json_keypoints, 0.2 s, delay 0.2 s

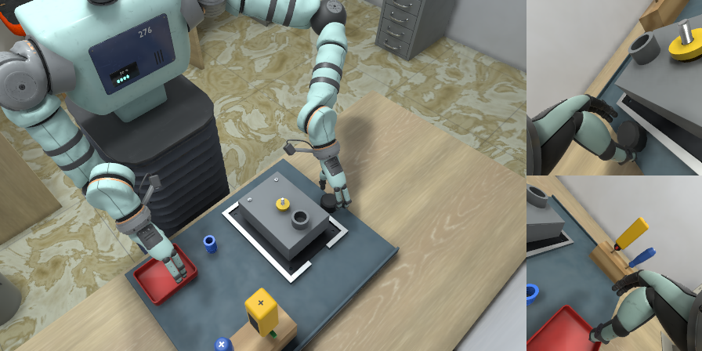R 450 -202 147, -1 0 -100, 100 0 -1, 67, tips 13 -1 105, 18 79 106, 3 78 105. L 532 204 64, 0 0 -100, -98 19 0, 56, tips 13 -4 105, 18 -73 106, 3 -73 105. Base. Camera 864 -262 877, -49 37 -79, 66 75 -5
{"right": {"points": [451.2, -201.6, 267.1, 406.6, -201.6, 147.5, 493.8, -201.5, 146.7], "thumb": [12.8, -1.2, 104.6], "index": [17.7, 79.0, 105.6], "middle": [3.4, 78.3, 105.3]}, "left": {"points": [531.7, 203.6, 184.1, 494.3, 211.1, 64.1, 569.2, 196.3, 64.2], "thumb": [12.8, -4.3, 105.0], "index": [17.7, -73.1, 105.5], "middle": [3.5, -73.5, 105.3]}, "base": [0.0, 0.0, 0.000]}

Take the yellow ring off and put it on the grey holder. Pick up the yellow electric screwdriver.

{"right": {"points": [515.1, -182.8, 333.2, 474.4, -182.7, 213.4, 554.5, -182.6, 213.0], "thumb": [12.8, 6.5, 104.7], "index": [17.7, 76.8, 105.7], "middle": [3.4, 76.3, 105.3]}, "left": {"points": [529.0, 197.8, 268.2, 497.5, 204.6, 148.2, 560.7, 191.0, 148.2], "thumb": [12.8, -12.3, 105.0], "index": [17.7, -69.1, 105.5], "middle": [3.5, -68.5, 105.3]}, "base": [0.2, -0.1, 0.000]}
